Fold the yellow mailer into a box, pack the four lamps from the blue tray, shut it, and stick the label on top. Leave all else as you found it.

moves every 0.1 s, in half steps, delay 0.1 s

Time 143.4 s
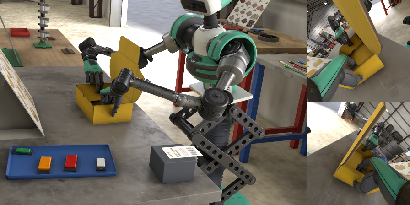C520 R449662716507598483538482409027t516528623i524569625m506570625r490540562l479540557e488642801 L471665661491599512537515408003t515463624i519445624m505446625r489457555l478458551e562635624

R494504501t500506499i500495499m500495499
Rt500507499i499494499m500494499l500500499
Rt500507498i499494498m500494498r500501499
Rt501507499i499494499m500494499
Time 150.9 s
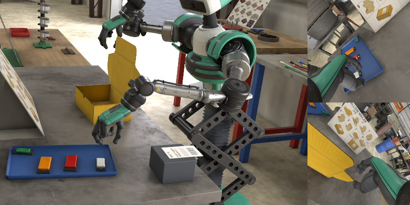C520 R459614733495599513409501458028t515526624i523568625m506569625r490540566l479540559e480605813 L475661585501600501597498524030t515476624i524430626m506430625r490460566l479461559e577621615

hold
R501500502 L503498501
R504498502 L504496502
R504496502 L504496502
hold
R501500502
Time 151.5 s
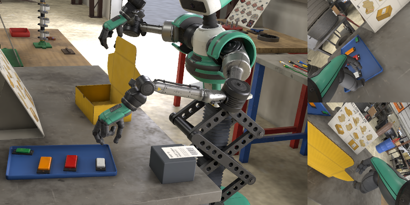C520 R460614734495599513409501458028t515526624i523568625m506569625r490540566l479540559e480605814 L475660585501600501597498523030t515476624i524430626m506430625r490460566l479461559e578621614

hold
hold
L505518504
L512544509
L512552509
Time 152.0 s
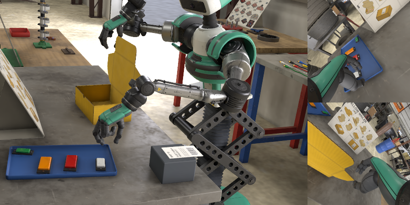C520 R460614734495599513409501458028t515526624i523568625m506569625r490540566l479540559e480605814 L476663586502600501597498523030t515476624i524430626m506430625r490460566l479461559e580622615

L505540504
L501532502
L501530502
L501522502
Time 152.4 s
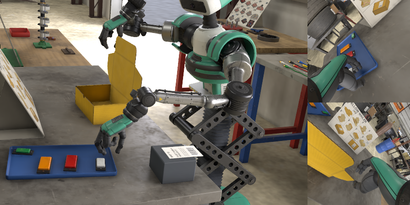C520 R460614734495599513409501458028t515526624i523568625m506569625r490540566l479540559e480605814 L477672587501600501597498524030t515476624i524431626m506430625r490460566l479461559e581624615

hold
hold
Lt500499500i500501500
Lt500495500i500505500m500504500
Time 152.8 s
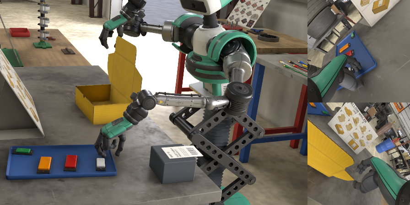C520 R460614734495599513409501458028t515526624i523568625m506569625r490540566l479540559e480605814 L477672587500600501597500524030t515476624i524431625m506430625r490460566l479461559e581624615

Li500504500
Lt500495500i500505500m500504500
Lt500496500i500505500m500504500
Lt500496500i500505500m500504500
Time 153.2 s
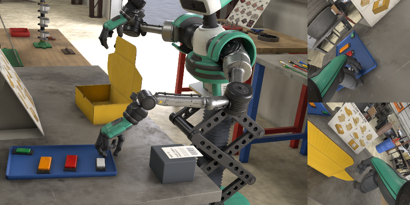C520 R460614734495599513409501458028t515526624i523568625m506569625r490540566l479540559e480605814 L477672587500600501597500524020t515470624i524434626m506435625r490460566l479461559e581624615

Lt500496500i500506500m500504500
Lt500496500i500507499m500504500
Lt500496500i500507499m500504500
Lt500496500i500507499m500504500
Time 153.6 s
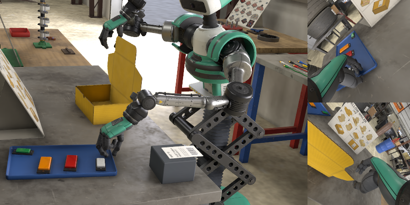C520 R460614734495599513409501458028t515526624i523568625m506569625r490540566l479540559e480605814 L477672587500600501597500524011t515465624i524439625m506440625r490460566l479461559e581624615

Lt500496500m500504500
Lt500501500i499505500m500504500
Li499505500m500505500
Li499505500m500505500
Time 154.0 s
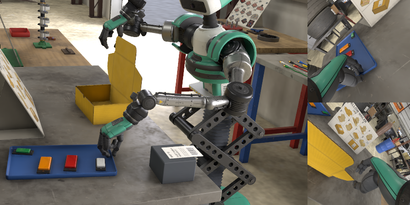C520 R460614734495599513409501458028t515526624i523568625m506569625r490540566l479540559e480605814 L477672587500600501597500524006t515465625i524443626m506445625r490460566l479461559e581624615

Li500507499m500504500
Lt500492498i499504498m500502499
Lt501483495i498507497m499505497r500500497l500499498
Lt502477491i498508496m499508495l501500497
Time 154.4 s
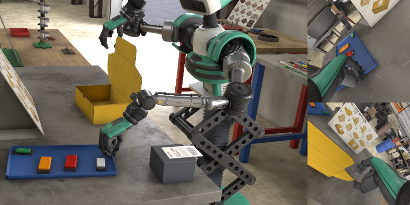C520 R460614734495599513409501458028t515526624i523568625m506569625r490540566l479540559e480605814 L477672587501600501597499524000t515463624i523448624m506449625r490460565l479461559e581624615

Lr500500497l501499497
Lt502480492i498508497m500509495r500500497l501499497
L502508499r500500497
Lr500500497l500500498
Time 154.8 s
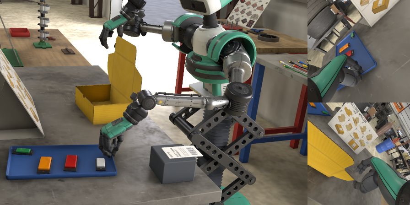C520 R460614734495599513409501458028t515526624i523568625m506569625r490540566l479540559e480605814 L477672587501600501597499524000t515461624i523449624m507449624r490460561l479460555e581624615

Lr500500497l500500498
hold
L510508508r500499498l500499498
L522508522
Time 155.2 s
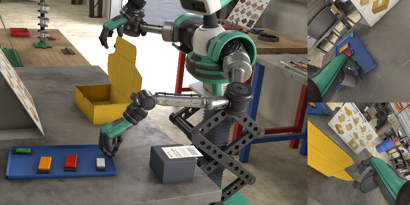C520 R460614734495599513409501458028t515526624i523568625m506569625r490540566l479540559e480605814 L478672587501600501597499524000t515461624i523449625m507449624r490460558l479460553e582624615

L539508537
L554506551i499507497r500499499l500499499
L562506561
L563506562
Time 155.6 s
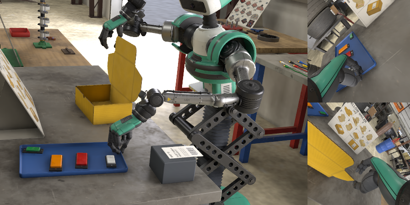C520 R460614734495599513409501458028t515526624i523568625m506569625r490540566l479540559e480605814 L487672597500600500597500524000t515461624i523448625m507449624r490459557l478458552e594618613

L561506563r499499499l500500499
L561506563
L561506563
L561506563
